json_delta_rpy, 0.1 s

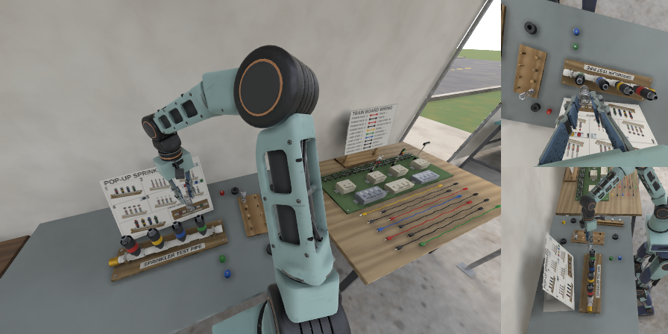R 478 189 284, 0 0 -100, -46 89 0, 27. Base. Camera 1 106 754, 74 -27 -62, -34 -94 0

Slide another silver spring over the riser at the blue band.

{"arm": {"position": {"x": -4.8, "y": 18.6, "z": -0.5}, "grip": 0.15}}
